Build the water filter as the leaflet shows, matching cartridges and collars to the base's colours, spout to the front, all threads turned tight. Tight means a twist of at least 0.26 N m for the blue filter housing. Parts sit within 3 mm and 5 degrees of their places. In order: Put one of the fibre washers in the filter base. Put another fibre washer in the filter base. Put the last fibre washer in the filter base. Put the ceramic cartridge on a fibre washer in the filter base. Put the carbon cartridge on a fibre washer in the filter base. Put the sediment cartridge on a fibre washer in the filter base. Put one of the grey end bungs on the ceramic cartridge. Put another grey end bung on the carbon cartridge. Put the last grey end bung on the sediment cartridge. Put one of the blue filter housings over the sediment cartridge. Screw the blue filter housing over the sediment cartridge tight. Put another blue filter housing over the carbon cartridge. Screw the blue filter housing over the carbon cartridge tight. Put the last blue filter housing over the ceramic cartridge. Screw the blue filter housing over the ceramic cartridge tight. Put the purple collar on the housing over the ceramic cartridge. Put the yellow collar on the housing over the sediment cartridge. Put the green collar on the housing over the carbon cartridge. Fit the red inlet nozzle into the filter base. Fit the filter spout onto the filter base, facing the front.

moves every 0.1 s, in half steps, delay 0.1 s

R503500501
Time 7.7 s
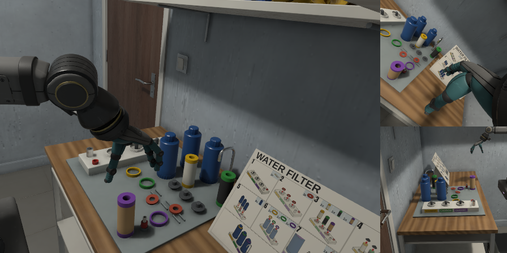C523 R481572359500600500578500563080t513490603i520589604m505590605e388534319

hold
Ri501500500
Rm501500500
Ri502500500m502500500
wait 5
B503496500
B512487500
B523475500
B532464500
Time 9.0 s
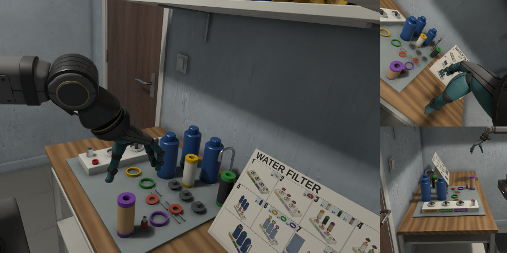C523 R483571359500600500578500563080t513490603i520589604m505590605e391534319

B536459499
B535460499
B530466500
B521477500
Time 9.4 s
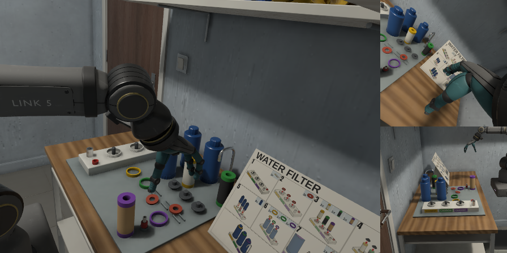C523 R505572355500600500578500562080t513490603i520589604m505590605e411534315

R496498502 B510489500
hold
hold
hold
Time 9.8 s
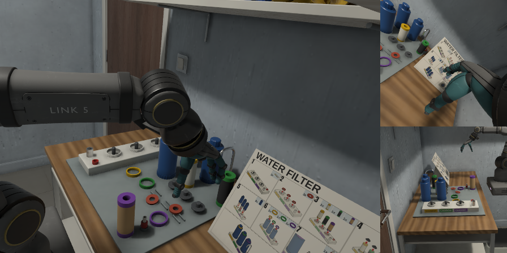C523 R513572354500600500578500562080t513490603i520589604m505590605e420534314

hold
R512502528500506500500
R520506557500514500500t500502501i500495501m500497500
R525514594500524500500t500508501i500492501m500492500
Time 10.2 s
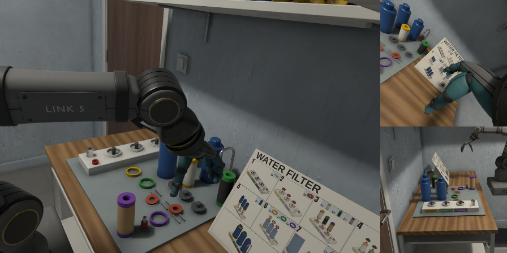C523 R513572354500600500579500562080t513490603i520589604m505590605e419534314

R525524615500534500500t500512501m500488500
R518538627500540500500i500495500m500490500
R510548631500544500500i500495500m500495500
R507556628500544500500t500499499m500498500
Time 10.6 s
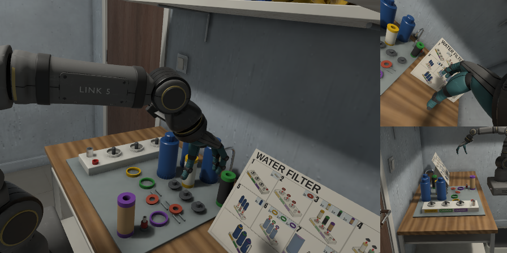C523 R517575372500600500588500547068t513499605i520581605m505579605e423529327

R509556627502546499500t500497498
R516554628502546499500m500499500
R524550627502544499500t500508501i500496501m500495500
R535550627502542499500t500502500i501500500m500499500
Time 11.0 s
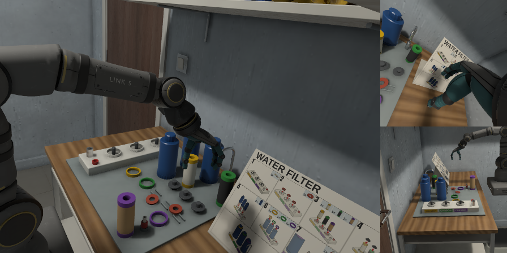C523 R518584394500600499598501522065t513500604i520577605m505577605e429527342

R544548623502540499500i500501500m500501500
R559548616502536499500
R570550607502530499500t500499500i500501500
R585552596502522499500
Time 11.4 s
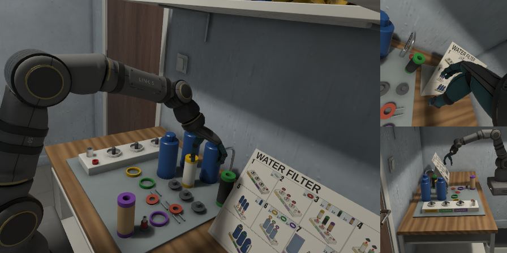C523 R525593415499600499600501498062t513502605i520577606m505576605e441531363

R591552585501516497500
R590554572501514497500
R579554558502512499500
R558554538502510499500
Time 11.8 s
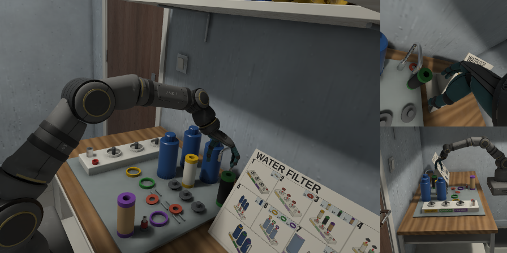C523 R540602431499600499599500485062t513502605i520577606m505577605e455547381

R536546524502506499500
R517530510
hold
hold
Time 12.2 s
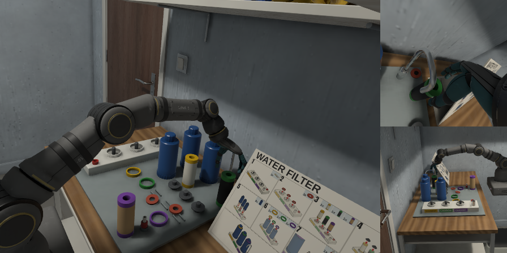C523 R547611437499600500598501481062t513502605i520577606m505577605e463560387

hold
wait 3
R502498499
hold
hold
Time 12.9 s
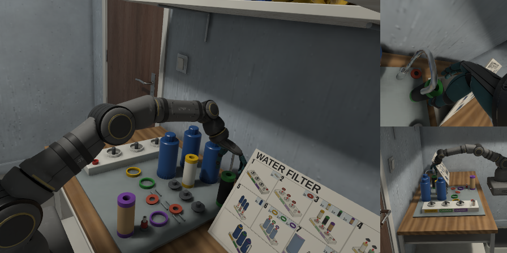C523 R548611437500600500598500481062t513502605i520577606m505577605e463560387

hold
R503516497500502500500
R507532495
R507542495
R505538496
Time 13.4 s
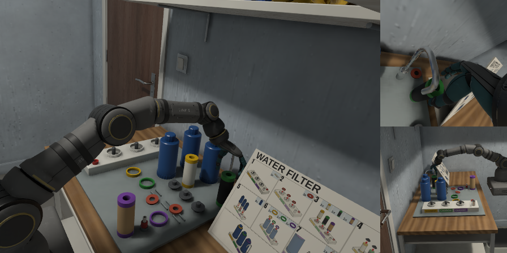C523 R548613437500600500598500480062t513502605i520577606m505577605e463561387

R501524497
R499512498
hold
Rt500502500i500499500m500497500
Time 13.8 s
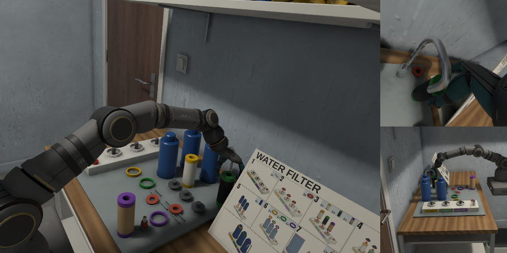C523 R549619436500600500598500480062t513502605i520577606m505577605e463562388

Rt500507500i500493500m500492500
Rt500511500i500490500m500488500
R502500499t500511500i500490500m500490500
Rt500503500i500496500m500495500
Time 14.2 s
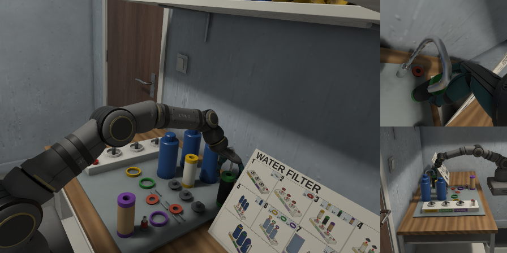C523 R548619436500600500598500480051t513507605i520571606m505570605e463562388

Rt500498500i500495500m500500499
Rt500504499i500499499m500498499
Rt500511499i499497499m500495499
Rt501515498i499496499m500493499
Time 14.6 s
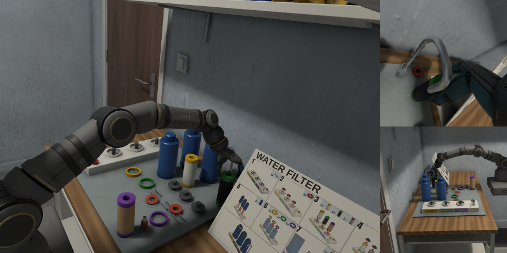C523 R549619436500600500598500480045t513509605i520566606m505566605e464562388

Ri499495500
Rt501514498i500493499m500492498
Ri500492499
hold
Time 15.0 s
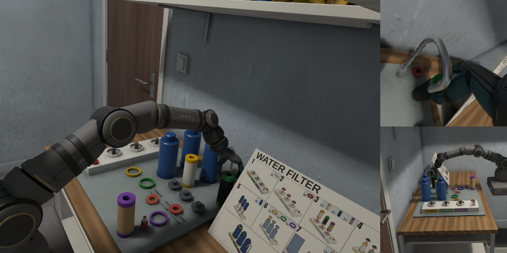C523 R549619436500600500598500480042t513512604i520567605m505566605e464562388

hold
R494482496500504500500
R486464493500508500500
R468446486500518500500
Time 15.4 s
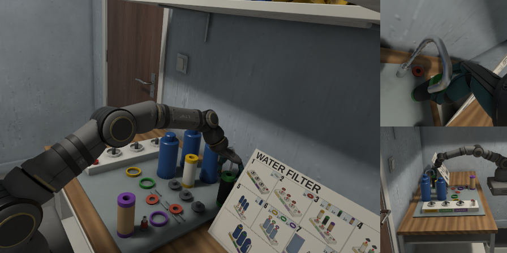C523 R549618436500600500598500480042t513512604i521566605m505566605e463562388

R451442482500528500500
R430454489500536500500
R418476502500540500500
R425506523500534500500
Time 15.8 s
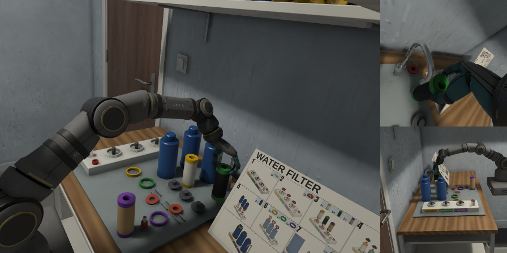C523 R541610434500600500594500466042t513511604i521566605m505566605e458555387

R444530537500526500500
R468542538498518501500
R485542526498512501500
R495528513
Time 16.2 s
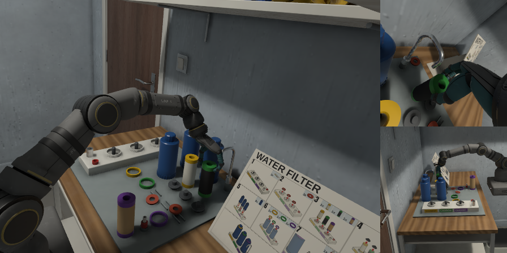C523 R530613439500600500587500450042t513511604i521566605m505566605e454558392

hold
hold
hold
R499506498
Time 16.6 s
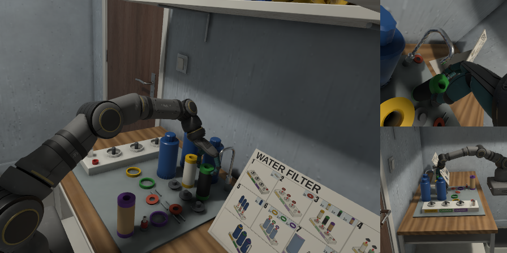C523 R530617441500600500585500448042t513511604i521566605m505566605e454561394

R497514499t501510499i499495500m500494499
R497516499t500504500i500498500m500498500
Rt500499500i500501500m500501500
Rt500499500i500501500m500501500
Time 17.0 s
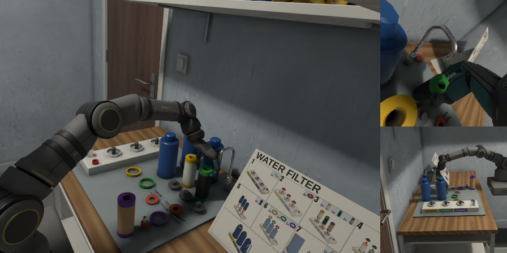C523 R529619441500600500585500448043t513511605i521567605m505566605e454561394

Rt500498500i500502500m500502500
Rt500498500i500502500m500502500
Rt500494500i500506500m500506500
Ri500507500m500507500
hold
Ri499502500
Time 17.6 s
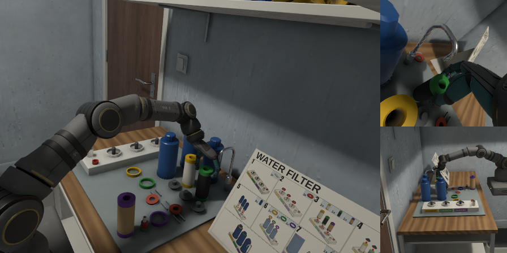C523 R529619441500600500585500448054t513505605i521573605m505572605e454561394

hold
hold
R501488497
R501476497
R501470497
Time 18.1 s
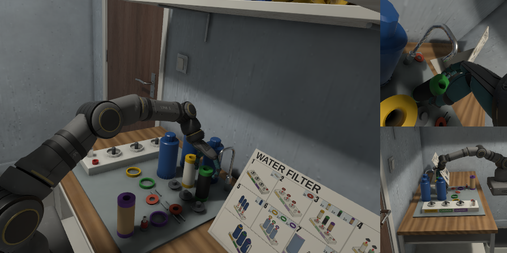C523 R529619441500600500585500448058t513504605i520575605m505575605e454561394

R502472499
hold
hold
hold
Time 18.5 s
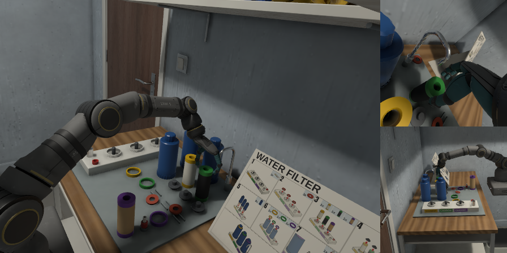C523 R529614441500600500585500448058t513504605i520575605m505575605e454560393

R499498498
hold
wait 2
Rt500498500i499502500m500496499
Rt500494500i497507500m499482493
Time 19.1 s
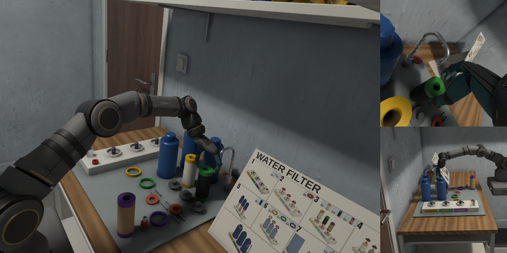C523 R529614441500600500585500448058t513504605i520575605m505575605e454560393

Rt500489499i495511499m499465474
Rt500488499i494512499m500467462
Rm501481466
hold
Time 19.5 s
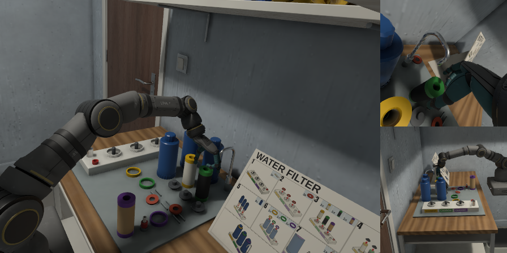C523 R529614441500600500585500448057t513494604i515585605m504542582e454560393

hold
hold
hold
Rm500500499
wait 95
R497480493502498499500t500503501i500492501
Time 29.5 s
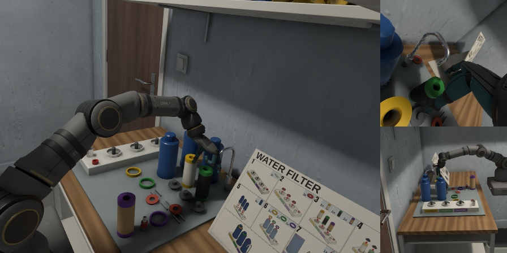C523 R529614441500600500585500448061t513490603i513589604m505537562e454560393

R491458484504496498500t500508501i500485493
R482440473506492498500t500511497i500484489
R476438465506492498500t500512492i500495494
R477446466506492498500t500511488i500498494
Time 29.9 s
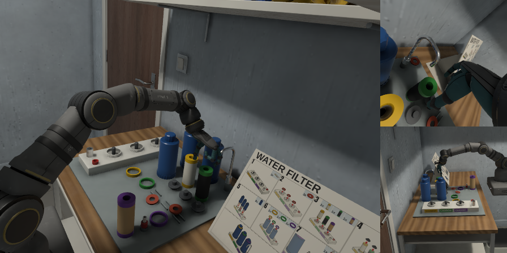C523 R527607438501600502587500450043t513499604i513572597m505537562e451554391

R481458471504494498500t500507496i500498499
R488474483t500498501i500498498
Rt500501497i500500499
R499496498500500500500t500503498i500498500
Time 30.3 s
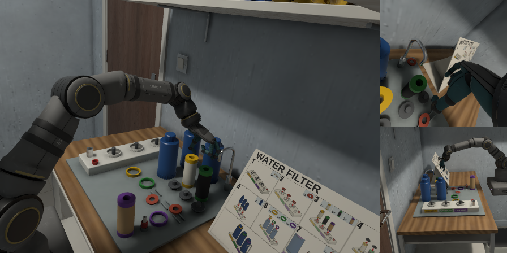C523 R524600434502600504589500453036t513506598i513571594m505537562e446545384

Rt500501497i500500499
Rt500500501i500498499
R501500497t500499498i500501499
R501510497t500502500i500498500e496510502
R501524497t500506499i500495499m500500497e496526502
R502544499t500500498i500501500m500499500e497544503
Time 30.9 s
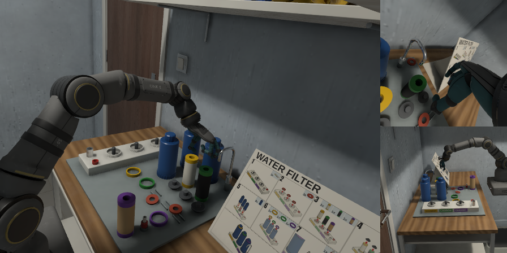C523 R524600434502600504588500453033t513508594i513570593m505537562e446545384

R502558499m500500501e499552503
R502562499e499554503
R502558499e500552500
R500552500e500550500
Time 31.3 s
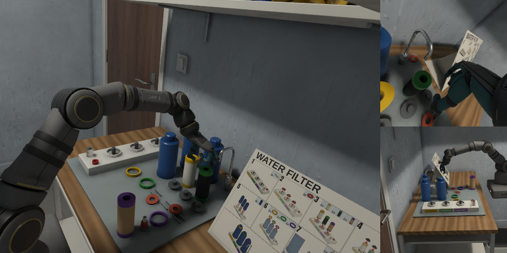C523 R524610434502600504588500453032t513508592i513570593m505537562e445553385

R502540499e501548497
R501524497e498538496
hold
hold
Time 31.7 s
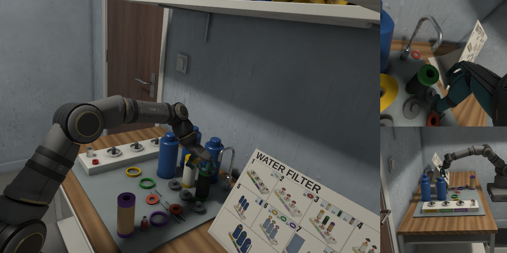C523 R524617434502600504588500453033t513508592i513571593m505537563e445561385

hold
hold
hold
R486488488502496499500
R473482479506492498500
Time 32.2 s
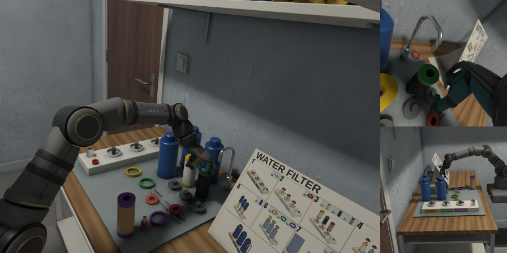C523 R524617434502600504589500453033t513508592i513571593m505537563e445562384

R467492473507490497500
R470512476506492498500
R482520484
R492512492502498499500
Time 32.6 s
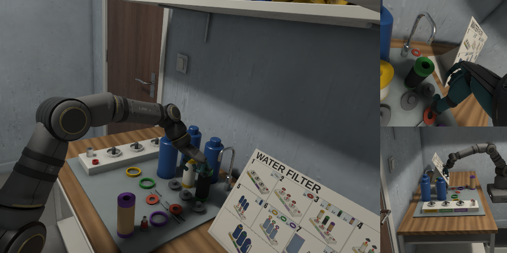C523 R519617430504600508591500458033t513508592i513571593m505537563e440556378

hold
hold
hold
B500496500
B500484499
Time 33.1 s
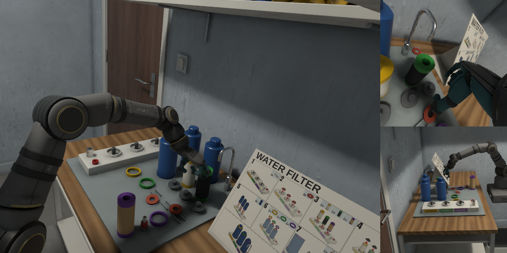C523 R518618430504600508591500459033t513508592i513571593m505537563e439555377

B499469498
B499461497
B499465498
B499480499
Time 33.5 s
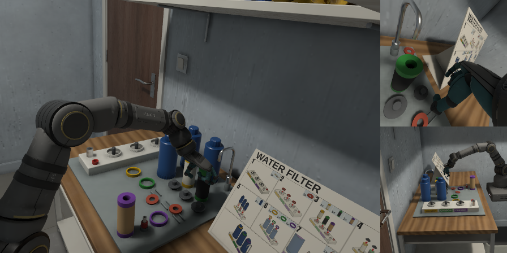C523 R525618421504600508591500458033t513508592i513571593m505537563e446555369

hold
hold
hold
hold
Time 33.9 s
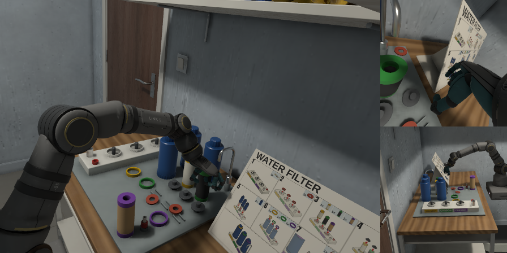C523 R528618417504600508591500458033t513508592i513571593m505537563e449555365

hold
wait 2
R502492499e500494500
R502478499e500480500
R502460499e500462500
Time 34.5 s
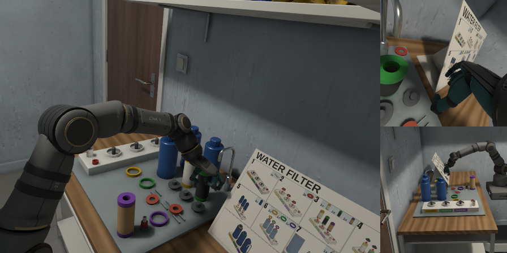C523 R528618417504600508591500458033t513508592i513571593m505537563e449555365

R502444499e499450498
R502436499e499446498
R499440498e499446498
R499448498e500448500
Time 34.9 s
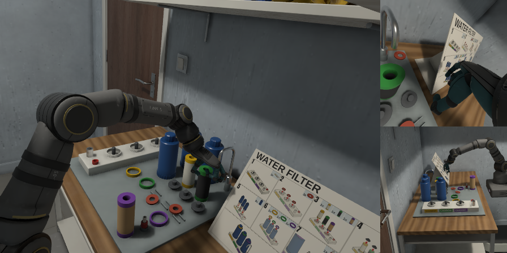C523 R528609417504600508591500458033t513508592i513571593m505537563e449548365

R499462498e501450502
R502478499e502466504
hold
hold
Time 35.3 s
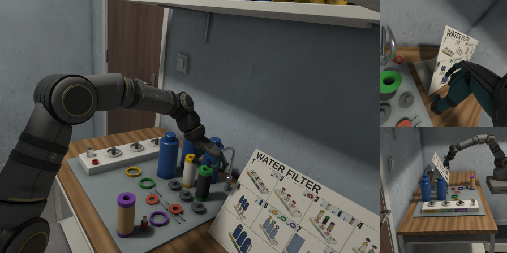C523 R528602417504600508591500458033t513508592i513571593m505537563e449539365

hold
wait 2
Rt504502502i500504501m500500501
Rt525515504i501517503m499502517
Rt542534497i503531501m498526539
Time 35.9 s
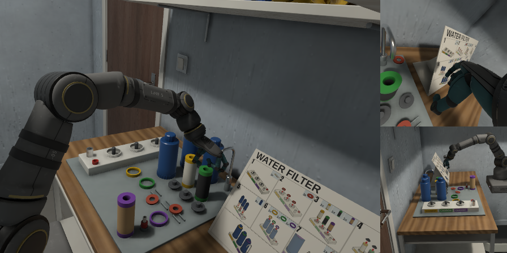C523 R528602417504600508591500458034t514508592i513571593m505537563e449539365

Rt542552483i505542489m498570535
Rt520560470i507532487m499587509
Rt495552470i507516490m500566488
Rt489532480i505507494m501529484
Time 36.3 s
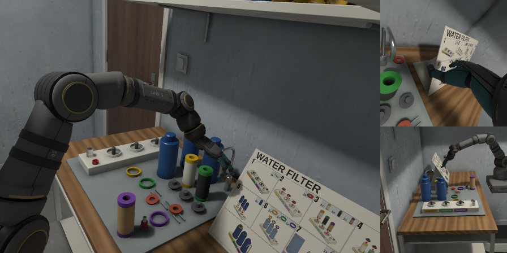C523 R528602417504600508591500458038t562554582i517614588m503596606e449539365

Rt491513492i503501498
Rt495499503i502494506m500479512
Rt492490512i502485513m500432510
Rt485485515i502479516m501412477
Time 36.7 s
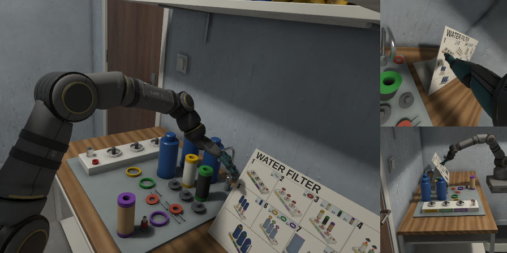C523 R528602417504600508591500458022t551584564i523618584m504621593e449539365

Rt479486512m501433453
Rt484490506
Rt491494503i500492503
Rt497497500
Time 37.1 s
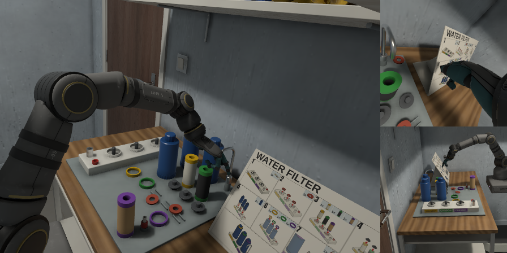C523 R528602417504600508591500458000t531569579i525598600m505533563e449539365

Rm500501495
R505500502498494501500t500498499
R513500505494486502500t499499500
R520502511491476504500
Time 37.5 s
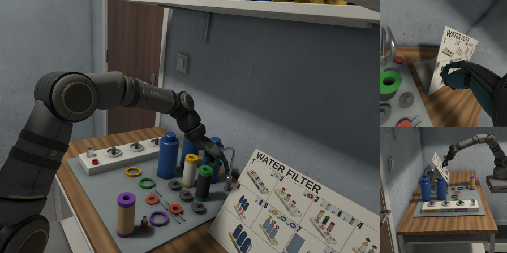C523 R528602417504600508591500458000t528566579i524592602m504534555e449539365

R523504512488466503500
R523504512486460504500
R523504512486456502500
R521504513484456503500
